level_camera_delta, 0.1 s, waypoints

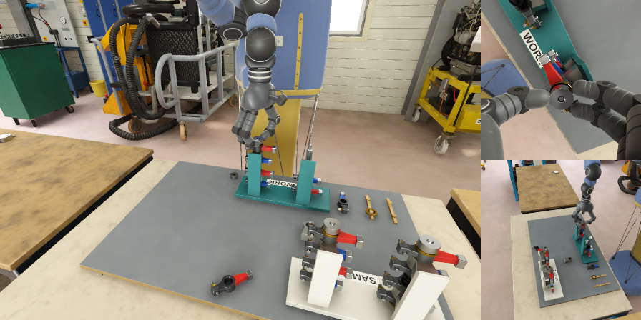R 49 331 666, 0 100 0, -74 0 -67, 26, tips 0 -25 158, 15 24 160, -15 24 160. Base. Camera 525, -1 51 86, 100 1 0

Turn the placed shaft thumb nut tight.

R498500499500458500499t500501499i500500500m500500500 B500500500
